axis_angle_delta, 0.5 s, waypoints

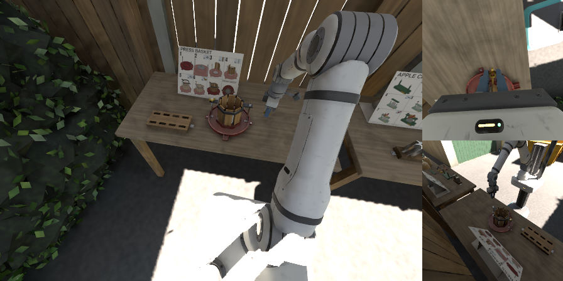R 608 12 184, 0 0 -100, -98 18 0, 15. Base. Camera -7 166 784, 54 12 -83, 22 -98 0

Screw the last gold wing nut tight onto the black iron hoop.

position: 6.5 7.6 6.5; rotation: 0.02 -0.01 1.00 10.4; gripper: 0.7
base: 0.0 0.0 0.0
